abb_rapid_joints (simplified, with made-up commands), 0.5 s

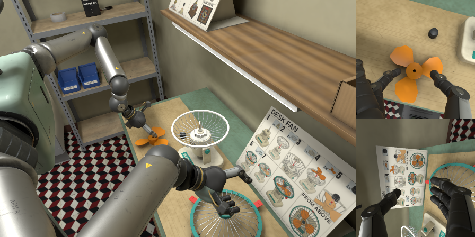R joints 113 75 -124 130 -48 -43 -54, 567 -355 264, 74 -10 -66, -67 -12 -73, 64, tips 0 -41 145, 23 40 147, 0 40 147, -23 40 146. L joints 93 42 -126 129 -61 -47 -89, 458 216 97, 47 7 -88, 17 -98 1, 62, tips 0 41 145, 23 -103 129, 0 -39 147, -23 -100 132. Torso joints 803. Base. Camera 310 -696 850, 24 75 -61, 92 -37 -10
T_ROB_R: MoveAbsJ [113.4,75.0,-123.6,130.3,-48.0,-43.4,-53.7], v10, fine, tool0;
T_ROB_R: g_MoveTo 63.9;
T_ROB_R: Set_thumb [0.0,-41.3,145.1];
T_ROB_R: Set_index [23.0,40.2,146.8];
T_ROB_R: Set_middle [0.0,40.3,146.9];
T_ROB_R: Set_ring [-23.0,39.8,146.5];
T_ROB_L: MoveAbsJ [93.2,42.1,-125.9,128.9,-61.0,-47.1,-88.6], v10, fine, tool0;
T_ROB_L: g_MoveTo 62.1;
T_ROB_L: Set_thumb [0.0,40.7,145.0];
T_ROB_L: Set_index [23.0,-103.0,128.7];
T_ROB_L: Set_middle [0.0,-39.1,146.7];
T_ROB_L: Set_ring [-23.0,-99.9,131.7];
Set_torso [802.8];
Set_base [0.0,0.0,0.0];

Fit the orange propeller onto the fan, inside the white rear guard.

T_ROB_R: MoveAbsJ [111.5,79.0,-124.7,129.7,-40.0,-44.7,-65.2], v40, fine, tool0;
T_ROB_R: g_MoveTo 64.2;
T_ROB_R: Set_thumb [0.0,-41.7,145.1];
T_ROB_R: Set_index [23.0,40.4,147.2];
T_ROB_R: Set_middle [0.0,40.7,146.8];
T_ROB_R: Set_ring [-23.0,39.7,146.4];
T_ROB_L: MoveAbsJ [93.2,41.9,-125.9,128.8,-61.1,-47.1,-88.4], v10, fine, tool0;
T_ROB_L: Set_thumb [0.0,40.2,145.0];
T_ROB_L: Set_index [23.0,-103.3,129.2];
T_ROB_L: Set_middle [0.0,-39.2,147.1];
T_ROB_L: Set_ring [-23.0,-102.2,129.2];
